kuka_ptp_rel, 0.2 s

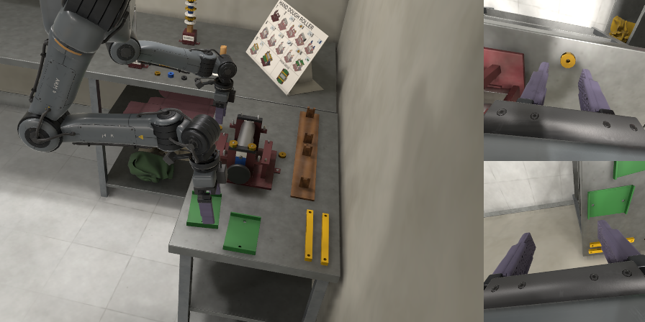R joints -29 -4 9 132 19 -92 -17, 283 -321 252, 17 -4 -98, 21 98 0, 94. L joints -6 -1 15 84 -6 -78 -25, 369 335 67, -1 0 -100, 27 96 -1, 46. Torso joints 659. Base. Camera 177 -1174 1084, 15 77 -62, 99 -11 10

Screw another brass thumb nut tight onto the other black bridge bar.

L: PTP_REL {A1 1.01, A2 0.37, A3 0.28, A4 -3.94, A5 0.27, A6 2.89, A7 0.26}
